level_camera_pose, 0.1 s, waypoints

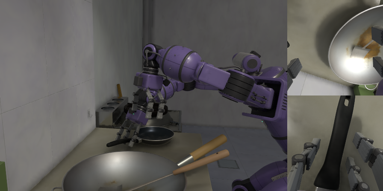R -81 482 1215, -40 83 -39, -73 -3 68, 59. L 2 277 984, -15 98 -10, 56 0 -83, 128. Camera 532, 0 20 98, 100 -1 0
R480620554460583461427497568059 L500569496485598490556500417128

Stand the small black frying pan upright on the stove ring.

R480620554461583460427498568000
